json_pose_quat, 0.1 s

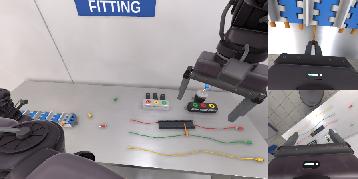R 374 9 444, 0 0 -100, 0 100 0, 110. L 46 712 54, 0 0 -100, 49 -87 0, 10. Base. Camera 121 51 671, 60 41 -69, 57 -82 0
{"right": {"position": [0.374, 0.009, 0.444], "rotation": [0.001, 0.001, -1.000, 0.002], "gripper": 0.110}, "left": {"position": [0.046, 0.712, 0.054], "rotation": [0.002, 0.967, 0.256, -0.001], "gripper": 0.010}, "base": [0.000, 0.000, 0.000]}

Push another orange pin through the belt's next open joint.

{"left": {"position": [0.051, 0.715, 0.054], "gripper": 0.000}}
